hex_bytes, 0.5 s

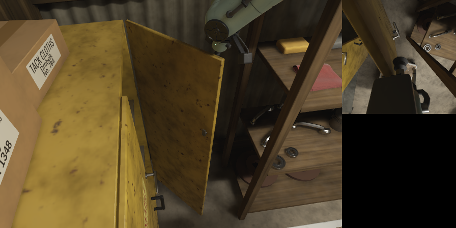R 109 375 566, -8 95 30, 77 -13 63, 40. Camera 1467, -3 72 69, 100 4 0

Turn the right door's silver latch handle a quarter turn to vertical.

80530C7599AB9CE5FB000
